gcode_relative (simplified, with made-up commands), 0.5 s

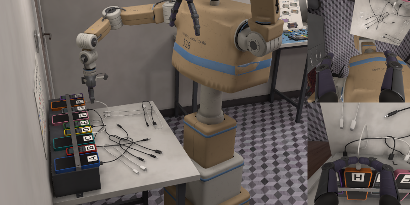R 419 -400 103, 3 -1 -100, 27 96 0, 0, tips 0 -9 130, 0 7 130. L 254 124 559, 0 0 -100, 0 -100 0, 126, tips 0 75 146, 0 -74 147. Base. Camera 975 1108 870, -46 -77 -44, -85 52 -2

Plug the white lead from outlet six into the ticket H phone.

T1 G91 G1 X6.7 Y-1.1 Z1.0 A0.0 B0.0 C0.0 S0.5
T1 M100 (thumb) 0.0 8.6 -6.4
T1 M100 (index) 0.0 -11.1 -9.8
T2 G91 G1 X-0.9 Y0.8 Z-0.1
